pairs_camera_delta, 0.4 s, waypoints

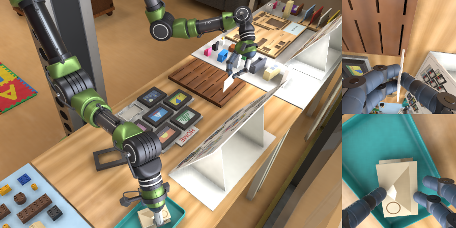R -54 285 823, -5 68 73, -42 -68 61, 41, tips 0 -25 146, 12 39 147, -12 26 148. L 259 -165 1187, -40 88 27, 76 48 -44, 0, tips 0 8 144, 12 -5 146, -12 -5 146. Base. Camera 839, 4 -70 -71

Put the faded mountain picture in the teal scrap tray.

R: position x=-1 y=+16 z=+16 rotation rx=+0.3 ry=-0.3 rz=+0.1 grip=-15 thumb thumb_x=+0 thumb_y=+16 thumb_z=-5 index index_x=+0 index_y=+0 index_z=+0 middle middle_x=+0 middle_y=-26 middle_z=-9 | L: position x=+0 y=+0 z=+0 thumb thumb_x=+0 thumb_y=-31 thumb_z=-20 index index_x=+0 index_y=+30 index_z=-20 middle middle_x=+0 middle_y=+31 middle_z=-21 | base forward=+0 left=+0 turn_left=+0.0
